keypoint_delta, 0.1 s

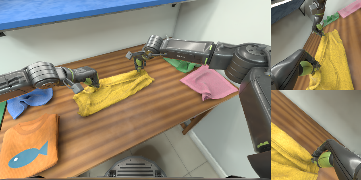R 18 446 508, 0 100 0, -42 0 91, 0, tips 17 40 125, 22 53 126, 7 51 125, -13 47 122, -28 49 109. L -187 417 354, 8 99 14, -50 16 -85, 0, tips 15 -49 124, 23 -53 126, 3 -48 126, -12 -47 122, -28 -49 109. Base. Head 0 52. Camera 489, 0 78 62, 100 0 0

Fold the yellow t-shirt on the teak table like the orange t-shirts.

R499498502498501504498500504t504544474i496472486m498488493r500500500l500500500 L491488502508498515506496516t506462477i496526487m502513492r500500500l500500500 B500500500 E501500
